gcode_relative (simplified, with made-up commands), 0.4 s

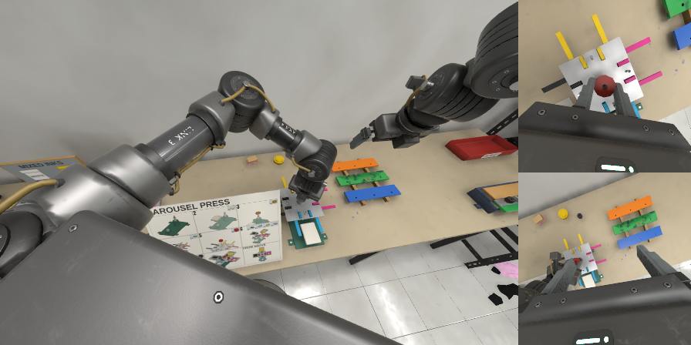R 570 -154 404, 44 10 -89, 37 -93 8, 110. L 518 -16 137, 35 -3 -94, -15 -99 -3, 34. Base. Head 20 52. Camera 121 26 727, 58 21 -78, 34 -94 0

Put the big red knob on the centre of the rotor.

T2 G91 G1 X-0.1 Y-0.4 Z-9.7 A0.2 B0.1 C0.3 S0.0
